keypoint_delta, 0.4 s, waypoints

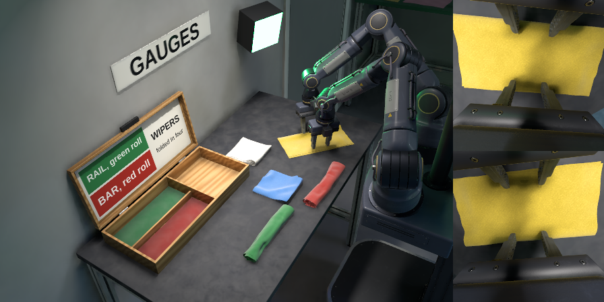R 281 1041 1450, 3 99 -12, -97 0 -24, 49. L 306 1043 1348, -3 99 11, 97 0 24, 50. Base. Camera 1068, -4 62 79, 100 7 0

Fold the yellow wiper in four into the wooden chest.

R500512499500500502500500502 L500512500500500500500500500 B500500500
